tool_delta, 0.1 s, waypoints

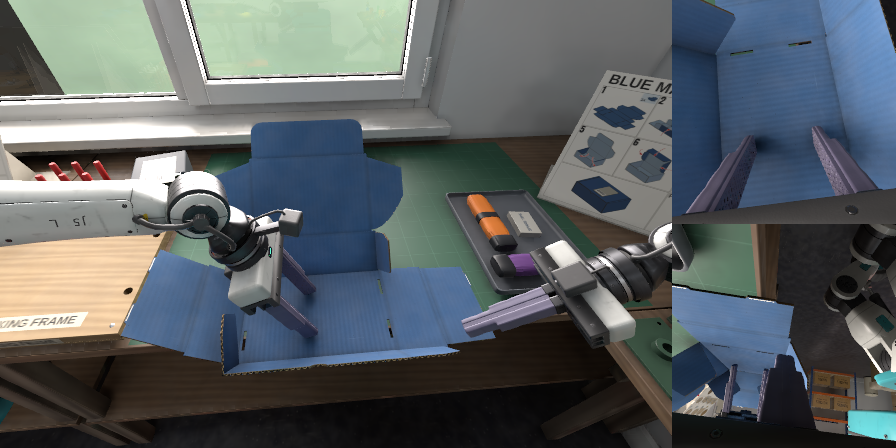R 205 417 217, -81 58 -6, 8 1 -100, 0. L -48 450 268, 41 91 4, 9 0 -100, 70. Base. Head -5 43. Camera 1228, 0 69 73, 100 0 0

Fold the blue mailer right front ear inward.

R495549534499500500500 L495500508500499500501 B500500500 E498500
